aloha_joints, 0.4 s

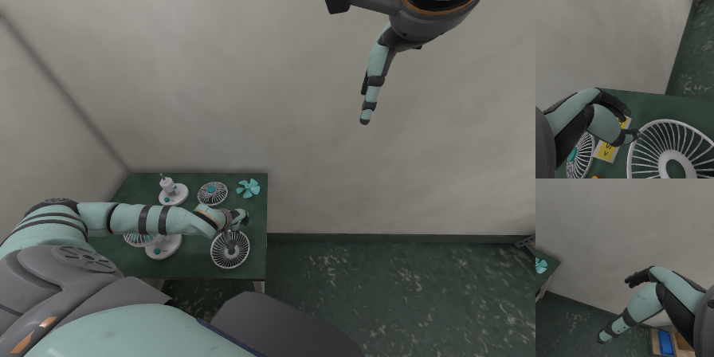R joints 137 48 -89 104 -109 96 -125, 405 -3 531, 0 0 -100, 100 0 0, 81, tips 13 -10 103, 18 89 104, 3 90 105. L joints 17 68 -54 131 32 -68 86, 339 244 73, 0 0 -100, -98 17 0, 24, tips 13 -21 104, 18 -58 105, 3 -57 105. Torso joints 335. Base. Camera 90 32 665, 62 26 -74, 38 -93 -2
[0.301, 1.195, -0.942, 2.279, 0.566, -1.193, 1.494, 0.30, 0.013, -0.021, 0.104, 0.018, -0.058, 0.105, 0.003, -0.057, 0.105, 2.388, 0.840, -1.549, 1.809, -1.903, 1.679, -2.186, 1.00, 0.013, -0.010, 0.103, 0.018, 0.089, 0.104, 0.003, 0.090, 0.105, 0.335, 0.000, 0.000, 0.000]

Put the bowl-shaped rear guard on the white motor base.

[0.302, 1.194, -0.947, 2.277, 0.563, -1.180, 1.480, 0.30, 0.013, -0.021, 0.104, 0.018, -0.057, 0.105, 0.003, -0.057, 0.105, 2.387, 0.840, -1.549, 1.810, -1.903, 1.679, -2.186, 1.00, 0.013, -0.010, 0.103, 0.018, 0.089, 0.104, 0.003, 0.090, 0.105, 0.335, 0.000, 0.000, 0.000]
